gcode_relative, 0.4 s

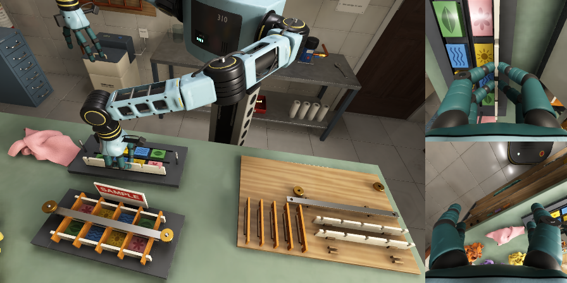R 383 -362 1096, 0 0 -100, 0 100 0, 112, tips 19 -66 131, 19 66 131, -19 66 131, -19 -66 131. L 552 -2 919, -3 2 -100, 87 50 -2, 0, tips 18 8 130, 19 -7 131, -19 -7 131, -19 8 131. Base. Camera 734 432 1500, -56 -35 -75, -60 80 7

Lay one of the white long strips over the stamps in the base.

T2 G91 G1 X2.0 Y-2.8 Z-3.9 A-0.5 B-0.2 C0.0 S0.0
